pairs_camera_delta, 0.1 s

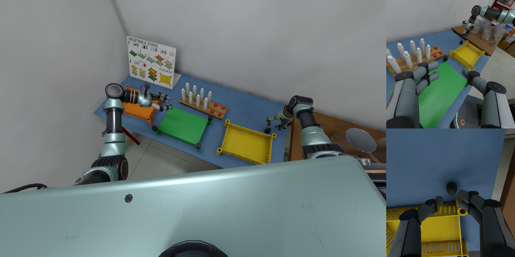R 520 -17 837, -1 45 89, 92 36 -17, 28, tips 0 -23 145, 12 22 146, -12 22 146. L -127 -128 662, 88 8 46, 27 72 -64, 44, tips 0 31 146, 12 -30 147, -12 -30 146. Base. Camera 827, 0 -45 -89

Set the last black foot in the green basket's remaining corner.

R: position x=+0 y=+1 z=+0 thumb thumb_x=+0 thumb_y=+0 thumb_z=+0 index index_x=+0 index_y=+0 index_z=+0 middle middle_x=+0 middle_y=+0 middle_z=+0 | L: position x=+3 y=-10 z=-26 rotation rx=-13.6 ry=+5.1 rz=-8.7 grip=+1 thumb thumb_x=+0 thumb_y=+0 thumb_z=+0 index index_x=+0 index_y=+0 index_z=+0 middle middle_x=+0 middle_y=+0 middle_z=+0 | base forward=+0 left=+0 turn_left=+0.0
